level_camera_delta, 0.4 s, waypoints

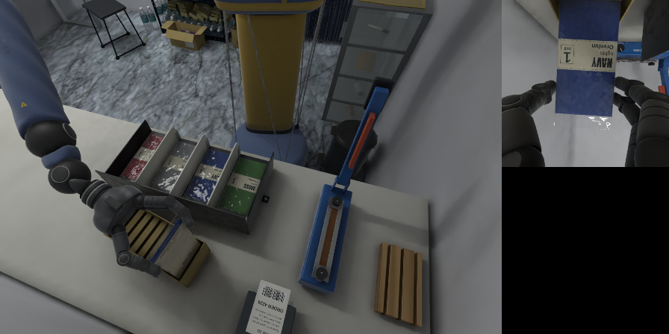R -199 548 158, 82 33 -47, 50 0 87, 93, tips 0 -60 177, 15 57 178, -15 54 178. Base. Camera 756, -4 84 54, 100 5 0

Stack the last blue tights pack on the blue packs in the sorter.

R499415519525515509485t500511500i500489500m500495500 B500500500
